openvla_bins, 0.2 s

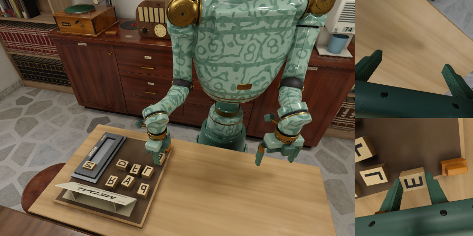R -69 152 857, 1 76 65, 36 -61 70, 41. L 343 149 769, 2 75 66, 99 -8 7, 110. Camera 725, -2 -75 -66

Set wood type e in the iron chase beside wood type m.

100 115 117 129 160 156 71 128 128 128 128 128 128 255
